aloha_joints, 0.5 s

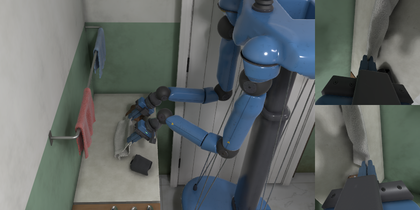R joints -7 -9 109 -7 -54 -81, 540 -179 867, 73 0 -68, 68 0 73, 7. L joints -36 2 98 -29 -62 -50, 541 0 867, 73 -1 -68, -68 0 -73, 5. Torso joints 698. Base. Camera 475 1187 2014, -4 -79 -62, -100 4 2
[-0.623, 0.030, 1.714, -0.498, -1.078, -0.866, 0.06, -0.125, -0.156, 1.909, -0.119, -0.939, -1.412, 0.07, 0.698, 0.000, 0.000, 0.000]

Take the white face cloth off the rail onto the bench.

[-0.701, -0.068, 1.703, -0.598, -1.011, -0.715, 0.05, -0.146, -0.277, 1.896, -0.161, -0.786, -1.357, 0.06, 0.698, 0.000, 0.000, 0.000]
